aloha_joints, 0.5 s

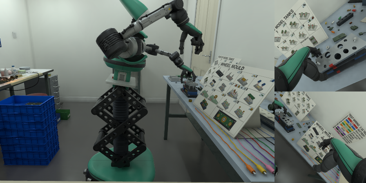R joints 100 111 -52 133 110 -81 13, 331 -344 1125, 1 0 -100, 97 26 1, 68, tips 15 5 124, 23 88 125, 6 88 125, -10 40 66, -21 39 59. L joints 87 57 -91 128 40 -72 80, 477 124 877, 4 -5 -100, -100 0 -4, 71, tips 15 -4 124, 23 -89 125, 6 -90 125, -10 -41 64, -22 -40 57. Torso joints 223. Base. Camera 60 -1244 1164, 2 97 -26, 100 -2 2
[1.514, 0.992, -1.591, 2.227, 0.703, -1.258, 1.393, 0.74, 0.015, -0.004, 0.124, 0.023, -0.089, 0.125, 0.006, -0.090, 0.125, -0.010, -0.041, 0.064, -0.022, -0.040, 0.057, 1.742, 1.932, -0.916, 2.321, 1.914, -1.413, 0.219, 0.71, 0.015, 0.005, 0.124, 0.023, 0.088, 0.125, 0.006, 0.088, 0.125, -0.010, 0.040, 0.066, -0.021, 0.039, 0.059, 0.223, 0.000, 0.000, 0.000]

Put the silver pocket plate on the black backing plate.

[1.499, 1.004, -1.589, 2.229, 0.690, -1.227, 1.405, 0.69, 0.015, -0.008, 0.124, 0.023, -0.086, 0.125, 0.006, -0.086, 0.125, -0.010, -0.040, 0.066, -0.021, -0.040, 0.059, 1.742, 1.932, -0.916, 2.321, 1.914, -1.414, 0.220, 0.71, 0.015, 0.005, 0.124, 0.023, 0.088, 0.125, 0.006, 0.088, 0.125, -0.010, 0.040, 0.066, -0.021, 0.039, 0.059, 0.223, 0.000, 0.000, 0.000]
